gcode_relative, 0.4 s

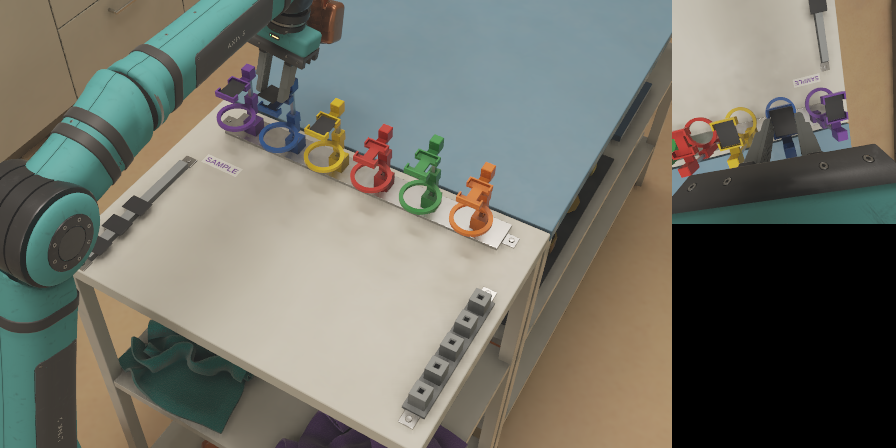R 688 281 179, -21 5 -98, -35 93 12, 30. Camera 101 -671 1089, 40 54 -74, 80 -60 -1

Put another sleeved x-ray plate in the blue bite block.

G91 G1 X0.2 Y-0.2 Z-2.5 A0.2 B-0.4 C-0.3 S27.4
